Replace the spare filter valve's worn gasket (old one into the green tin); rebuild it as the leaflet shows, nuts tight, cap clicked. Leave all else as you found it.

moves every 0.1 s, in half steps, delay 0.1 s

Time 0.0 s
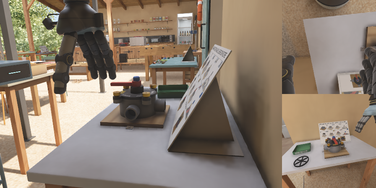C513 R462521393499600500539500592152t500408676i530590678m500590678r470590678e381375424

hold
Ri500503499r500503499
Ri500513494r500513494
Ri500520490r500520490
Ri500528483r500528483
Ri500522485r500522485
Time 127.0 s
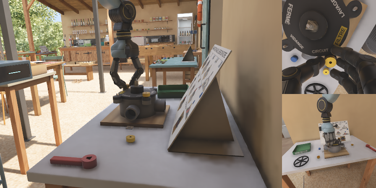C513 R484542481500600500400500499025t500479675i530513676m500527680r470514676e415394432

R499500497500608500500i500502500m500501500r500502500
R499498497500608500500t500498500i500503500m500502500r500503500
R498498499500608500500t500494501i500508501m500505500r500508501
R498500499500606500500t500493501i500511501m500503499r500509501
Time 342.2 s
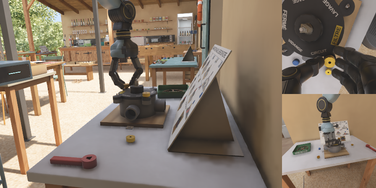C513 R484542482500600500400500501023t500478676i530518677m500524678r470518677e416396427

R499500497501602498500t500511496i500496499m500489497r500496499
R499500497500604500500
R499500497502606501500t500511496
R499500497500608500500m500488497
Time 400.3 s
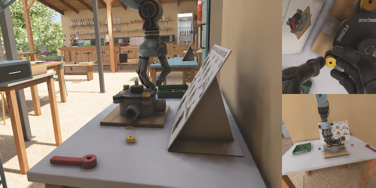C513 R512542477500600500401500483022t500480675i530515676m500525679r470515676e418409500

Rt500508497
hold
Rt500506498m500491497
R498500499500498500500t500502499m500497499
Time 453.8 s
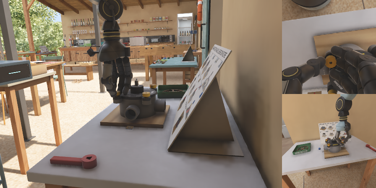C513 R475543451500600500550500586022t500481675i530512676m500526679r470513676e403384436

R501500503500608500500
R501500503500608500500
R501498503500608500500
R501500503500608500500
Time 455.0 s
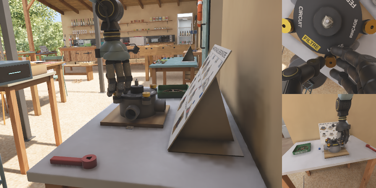C513 R475543453500600500532500405022t500480675i530512676m500526679r470513676e402384464

R503500499500610500500
R504500498500610500500
R502500497500608500500
R502500497500608500500
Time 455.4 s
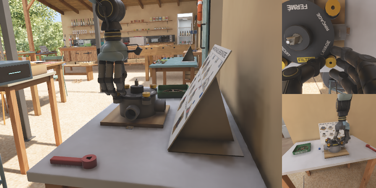C513 R476543453500600500457500410022t500480675i530511675m500526679r470512676e403386474

R502500497500608500500
R500500496500608500500
R500500496500608500500e502522559
R499500497500582500500
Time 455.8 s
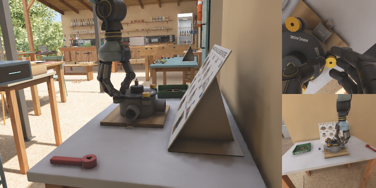C513 R477543452500600500406500465022t500481675i530511675m500526679r470512676e403389484

R498500499500540500500
R498500499500510500500
hold
hold
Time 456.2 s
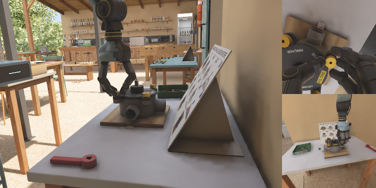C513 R477543452500600500400500492022t500481675i530511675m500526679r470512676e404392490

R498500499500498500500t500508497m500490497
R497500501500490500500t500502499m500497499
R497500501500456500500t500499500m500501500
R497500501500420500500i500501500r500501500
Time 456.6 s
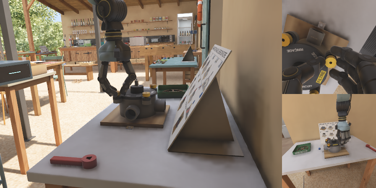C513 R477543452500600500401500487023t500480675i530511675m500526679r470512676e404391490

R497500501500398500500i500502500m500501500r500502500
R496498502500392500500t500499500m500501500
R496498502500390500500t500497500i500504500m500504500r500504500
R497498501500390500500t500493499i500511501m500506499r500511501
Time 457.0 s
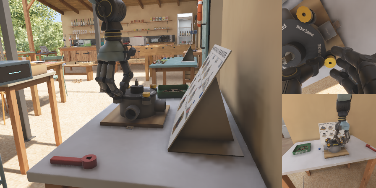C513 R476543452500600500433500426027t500477676i530513675m500527679r470513676e403388481

R497500501500390500500t500492500i500512502m500504500r500512502
R497500501500390500500t500494500i500510502m500501500r500510502
R498498499500392500500t500497501i500506502m500498500
R499498497500392500500m500497500r500503501
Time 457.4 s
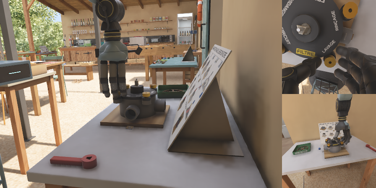C513 R476543453500600499504499400038t500470676i530525677m500532679r470525678e403385471

R498500499500392500500i500502500m500497499
R498500499500392500500t500501500m500497500
R498498499500392500500i500501500
R499498497500392500500m500499500
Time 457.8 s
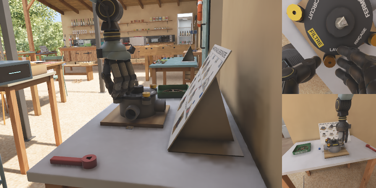C513 R475543452500600499572499431035t500470676i530527678m500528678r470527678e402383461

R499500497500392500500
R499500497500392500500
R499500497499392502500
R499500497499392502500
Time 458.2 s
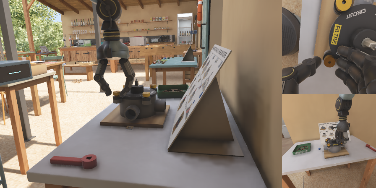C513 R475542452500600500600500500034t500470676i530527678m500528678r470527678e402383452

R501500498499392502500
R501500498500392500500
R501500498500392500500
R501500498500392500500
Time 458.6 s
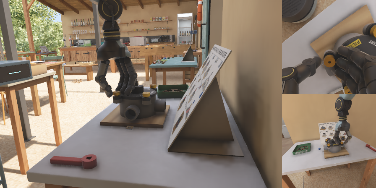C513 R475542452500600499572500569034t500470676i530527678m500528678r470527678e403383443

R501500498499392502500e504506458
R501500498499392502500
R503500499500392500500
R503500499500392500500
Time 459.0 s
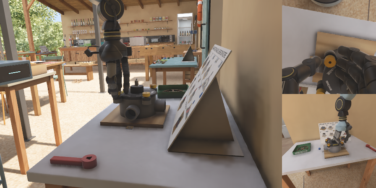C513 R476542451500600499504501600034t500470676i530527678m500528678r470527678e403385434

R503500499500392500500
R502500501500392500500
R502500501500392500500
R501500503500392500500
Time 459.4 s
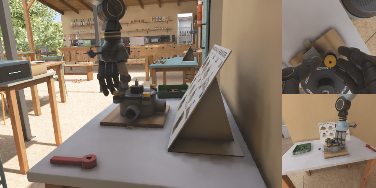C513 R476542451500600500434501575034t500470676i530527678m500528678r470527678e404387423

R501500503500392500500
R499502502500416500500
R500500500500456500500
hold
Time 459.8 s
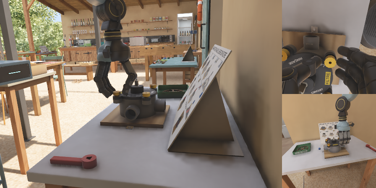C513 R476542452500600500402500519034t500470676i530527678m500528678r470527678e404391413

hold
hold
R501500498500502500500t500502500i500498500m500498500r500498500
Rt500506500i500495500m500495500r500494500
R501500498500504500500t500509500i500491500m500491500r500491500
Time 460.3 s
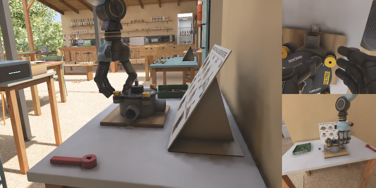C513 R477542452500600500402500518034t500470676i530527678m500527678r470527678e404391412

R500500500500506500500t500506500i500495500m500500499r500495500
Rt500506500i500495500m500501500r500494500
R503500499500510500500t500501500i500499500m500497499r500499500
R501500498500542500500t500505498i500498499m500493499r500497499
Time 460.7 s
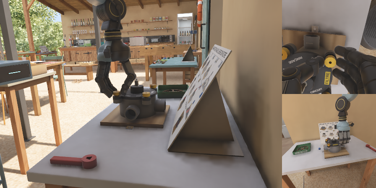C513 R477542452500600500402500521026t500478676i530520678m500527678r470520678e405391413

R498500499500578500500t500509496i500496498m500490498r500496498
R498500499500600500500t500512495i500494498m500489497r500494498
R498500499500608500500m500489497
R498498499500610500500t500512496m500488497
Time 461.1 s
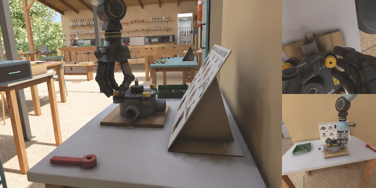C513 R477543451500600500421500561023t500480675i530516677m500526679r470515677e404389419

R497498501500608500500
R497498501500608500500i500499500
R497498501501608498500i500498500m500487497r500499500
R497498501500610500500
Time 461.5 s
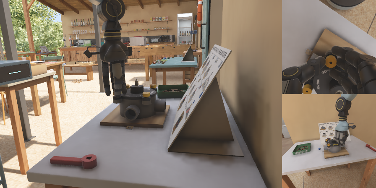C513 R476543451500600500486500599022t500481675i530513676m500526679r470512676e404386429

R499500502500610500500e496490558
R501500503500608500500t500512496m500485496r500498500
R500498504500608500500
R501500503500608500500
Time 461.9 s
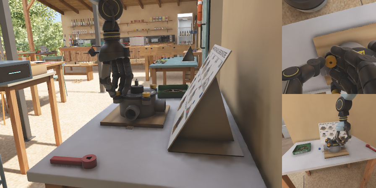C513 R475543451500600500558500581022t500481676i530512676m500526679r470511676e403384439

R501500503500608500500
R501500503500608500500
R501500503500610500500
R501500503500610500500
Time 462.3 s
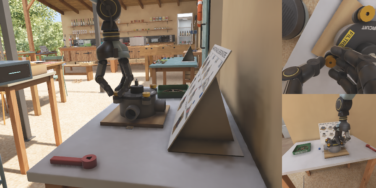C513 R475543452500600500598500519022t500480676i530512676m500525679r470510676e402383448

R503500502500608500500
R503500502500608500500
R503500502500608500500
R503500499500608500500
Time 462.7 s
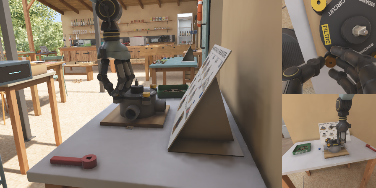C513 R475543453500600500584500445022t500480676i530512676m500525679r470510676e402383457

R503500499500608500500t500511496m500487496r500501500
R503500499500610500500
R503500499500610500500i500501500
R504500498500608500500
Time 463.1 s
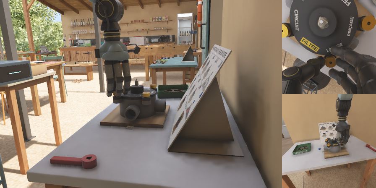C513 R476543453500600500522500403022t500480676i530512676m500526679r470510676e402384467

R504500498500608500500
R502500497500608500500
R502500497500608500500
R502500497500608500500
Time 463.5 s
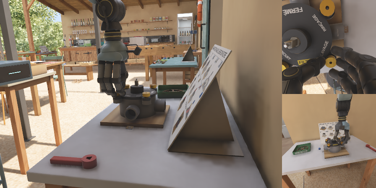C513 R476543453500600500449500414022t500480676i530513676m500526679r470511676e403387476

R500500496500608500500
R500500496500608500500t500513495i500498499m500485495r500499499
R499500497500582500500
R498500499500542500500
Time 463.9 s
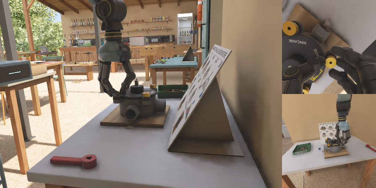C513 R477543452500600500404500473022t500480676i530512676m500526679r470511676e403390487

Ri500499500
hold
hold
R497500501500498500500t500509497m500489497
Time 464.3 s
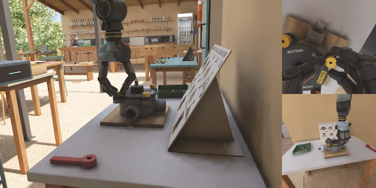C513 R477543452500600500400500492022t500481676i530511675m500526679r470510675e404391490

R497500501500490500500t500503499m500497499
R497500501500456500500t500499500i500501500m500501500
R497500501500418500500r500501500
R497500501500396500500t500499500i500502500m500501500r500502500
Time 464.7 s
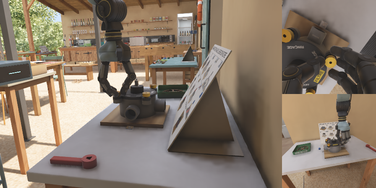C513 R477543452500600499404500473025t500479676i530511675m500527679r470510675e403391488

R496500502500392500500i500502500m500501500
R496500502500390500500t500498499i500504500m500503500r500504500
R496500502500390500500t500493499i500510501m500506499r500511501
R497500501500390500500t500490499i500512502r500513502e499488455
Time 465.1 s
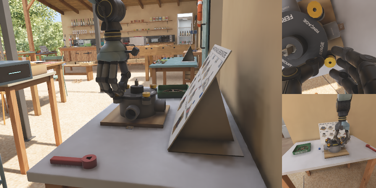C513 R476543452500600500449500414029t500477676i530514675m500529679r470513675e403387478

R497498501500392500500i500511502m500502499r500512502
R498498499500392500500t500496500m500499500
R499498497500392500500t500500501i500504501m500497500r500504501
R498500499500392500500m500497500
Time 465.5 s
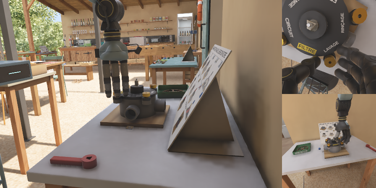C513 R476543452500600500522500403040t500469676i530526677m500532678r470526677e402385468

R498500499500392500500m500497500
R497500498500392500500t500501500
R498498496500392500500
R499498497500392500500
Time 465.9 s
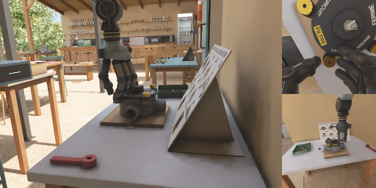C513 R475543452500600500584500445036t500470676i530527678m500528678r470527678e402383459

R499500497499392502500
R501502498499392502500
R501500498500392500500m500499500
R499500497500392500500
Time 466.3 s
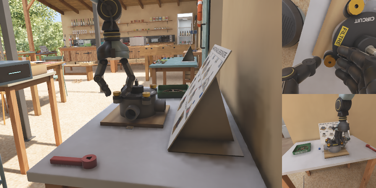C513 R475543452500600499598500518035t500470676i530527678m500528678r470527678e403383450

R499500497500392500500
R501500498500392500500
R503500499500392500500
R501500498500392500500
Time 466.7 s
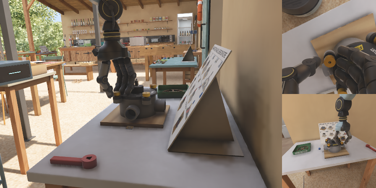C513 R476543451500600500558500581034t500470676i530527678m500527678r470527678e403384440

R503500499499392502500
R503500499499392502500
R503500499500392500500
R500500500500392500500
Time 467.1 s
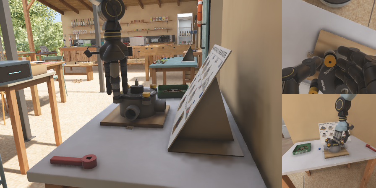C513 R476543451499600499486501599034t500470676i530527678m500527678r470527678e404386431

R500500500500392500500
R502500501500392500500e503514455
R502500501500392500500
R501500503500392500500
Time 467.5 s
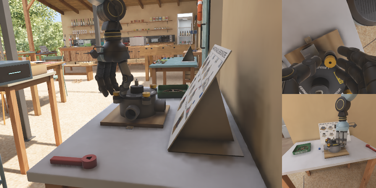C513 R476543451500600499421500561034t500470676i530527678m500527678r470527678e404388421

R501502503500414500500
R500500500500456500500
R500500500500488500500
hold
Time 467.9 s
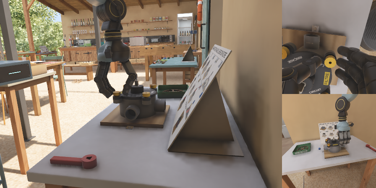C513 R476543452500600500402500517034t500470676i530527678m500527678r470527678e405391413

R500500500
Rt500503500i500499500m500498500r500499500
R500500500t500506500i500495500m500494500r500495500
R503502499500502500500t500509500i500492500m500491500r500492500
